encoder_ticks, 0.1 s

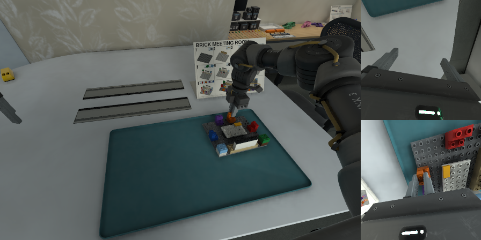R joints 99 32 -123 59 -69 21 28, 636 -407 56, 0 0 -100, -100 -1 0, 14. L joints 148 38 -132 115 -70 38 -138, 450 320 307, 0 0 -100, -90 43 0, 110. Torso joints 932. Base. Camera 129 -20 581, 69 -18 -70, -25 -97 0
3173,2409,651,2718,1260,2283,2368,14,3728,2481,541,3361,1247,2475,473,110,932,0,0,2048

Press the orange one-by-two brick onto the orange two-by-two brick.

3170,2409,652,2717,1263,2282,2368,0,3727,2481,541,3362,1247,2475,473,110,932,0,0,2048
